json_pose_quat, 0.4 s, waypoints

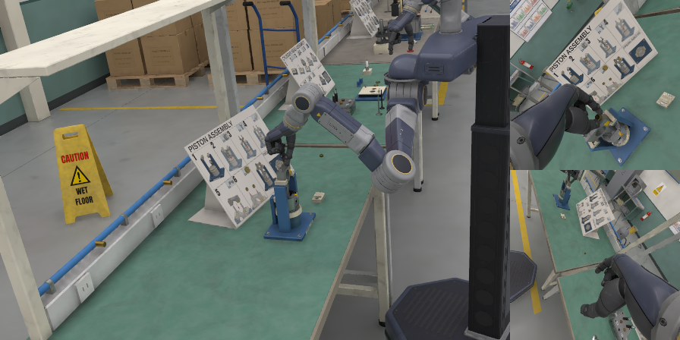R 342 -305 353, 0 0 -100, 50 87 0, 49, tips 15 3 125, 15 90 125, 6 44 74, -10 40 66, -22 39 60. L 338 496 215, 1 0 -100, -100 3 -1, 0, tips 7 -36 125, 23 -54 126, 7 -44 69, -10 -42 62, -22 -41 56. Base. Camera -644 1756 874, 61 -69 -39, -78 -61 -13
{"right": {"position": [0.342, -0.305, 0.353], "rotation": [0.002, 0.257, 0.966, 0.000], "gripper": 0.049, "thumb": [0.015, 0.003, 0.125], "index": [0.015, 0.090, 0.125], "middle": [0.006, 0.044, 0.074], "ring": [-0.010, 0.040, 0.066], "little": [-0.022, 0.039, 0.060]}, "left": {"position": [0.338, 0.496, 0.215], "rotation": [0.001, -0.695, 0.719, -0.003], "gripper": 0.000, "thumb": [0.007, -0.036, 0.125], "index": [0.023, -0.054, 0.126], "middle": [0.007, -0.044, 0.069], "ring": [-0.010, -0.042, 0.062], "little": [-0.022, -0.041, 0.056]}, "base": [0.000, 0.000, 0.000]}

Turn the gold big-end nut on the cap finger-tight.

{"right": {"position": [0.343, -0.304, 0.353], "thumb": [0.015, 0.003, 0.124], "index": [0.015, 0.091, 0.125], "ring": [-0.010, 0.040, 0.065], "little": [-0.021, 0.039, 0.059]}, "left": {"gripper": 0.005, "thumb": [0.008, -0.031, 0.124], "index": [0.022, -0.061, 0.126], "little": [-0.021, -0.041, 0.055]}}
